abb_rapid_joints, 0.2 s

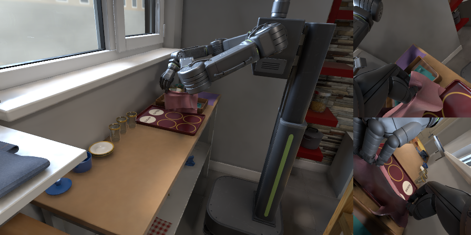R joints 68 24 -84 80 86 -46 -46, 558 10 129, 23 1 -97, -1 100 0, 0, tips 18 39 100, 19 48 106, 4 30 101, -11 39 102, -23 40 92. L joints 58 37 -80 112 -106 54 158, 410 9 129, 5 0 -100, 0 100 0, 0, tips 16 -38 100, 15 -49 105, 4 -37 105, -11 -38 103, -23 -39 92. Torso joints 773. Base. Camera 114 1102 514, 29 -86 -43, -94 -34 5
T_ROB_R: MoveAbsJ [68.2,24.5,-84.1,80.0,86.3,-46.3,-46.2], vmax, fine, tool0;
T_ROB_R: g_MoveTo 0.0;
T_ROB_R: Set_thumb [17.5,39.5,100.4];
T_ROB_R: Set_index [18.8,47.6,106.1];
T_ROB_R: Set_middle [4.3,29.9,100.8];
T_ROB_R: Set_ring [-10.6,38.5,102.5];
T_ROB_R: Set_little [-22.8,40.0,91.9];
T_ROB_L: MoveAbsJ [58.5,37.4,-80.1,111.6,-106.3,54.2,157.7], vmax, fine, tool0;
T_ROB_L: g_MoveTo 0.0;
T_ROB_L: Set_thumb [16.1,-38.5,100.1];
T_ROB_L: Set_index [14.7,-48.8,104.8];
T_ROB_L: Set_middle [3.6,-36.6,104.5];
T_ROB_L: Set_ring [-10.7,-38.0,102.6];
T_ROB_L: Set_little [-22.8,-39.4,92.0];
Set_torso [773.4];
Set_base [0.0,0.0,0.0];

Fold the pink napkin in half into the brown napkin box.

T_ROB_R: MoveAbsJ [65.9,25.7,-82.5,77.0,89.2,-45.2,-53.0], vmax, fine, tool0;
T_ROB_R: Set_thumb [17.2,59.9,88.1];
T_ROB_R: Set_index [15.6,25.1,95.1];
T_ROB_R: Set_middle [4.6,28.0,99.6];
T_ROB_R: Set_ring [-10.6,39.3,102.5];
T_ROB_R: Set_little [-22.7,40.6,92.0];
T_ROB_L: MoveAbsJ [58.0,33.0,-80.7,106.5,-107.5,53.6,157.1], vmax, fine, tool0;
T_ROB_L: g_MoveTo 0.1;
T_ROB_L: Set_thumb [17.3,-58.6,88.2];
T_ROB_L: Set_index [16.9,-29.5,95.9];
T_ROB_L: Set_middle [4.7,-27.9,98.9];
T_ROB_L: Set_ring [-10.7,-38.5,102.6];
T_ROB_L: Set_little [-22.7,-40.0,92.0];
Set_base [0.0,-0.1,0.0];
